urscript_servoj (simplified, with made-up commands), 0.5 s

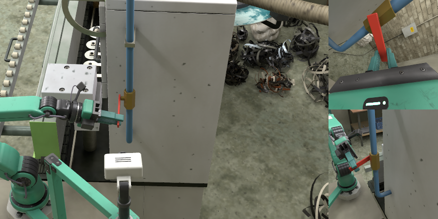R joints 42 -47 134 19 -70, 238 -213 1309, 72 -64 -26, -4 -42 91, 20. Camera -575 -1127 2526, 54 48 -69, 70 -71 5
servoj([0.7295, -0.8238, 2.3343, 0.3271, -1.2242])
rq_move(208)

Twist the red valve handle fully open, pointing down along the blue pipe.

servoj([0.6729, -0.8258, 2.4187, 0.2442, -0.7768])
rq_move(255)
